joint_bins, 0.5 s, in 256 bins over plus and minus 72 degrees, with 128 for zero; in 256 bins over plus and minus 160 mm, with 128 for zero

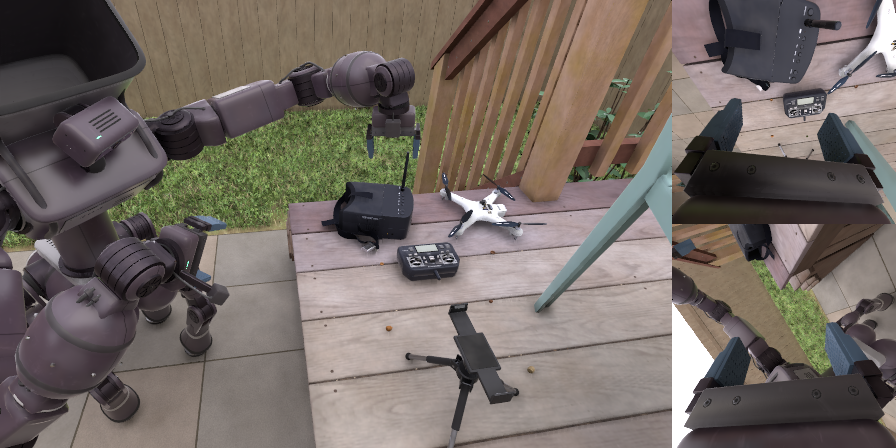R joints 102 48 -20 114 -74 81 -107, 665 -7 985, -22 83 -52, 0 -53 -85, 93. L joints 134 98 -63 86 95 -105 138, 774 475 1015, 9 4 -100, 88 46 10, 94. Torso joints 12. Camera 1159 -308 1483, -44 64 -63, 81 59 2

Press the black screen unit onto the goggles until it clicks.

128 128 128 128 128 128 128 253 129 143 134 152 121 137 136 254 128
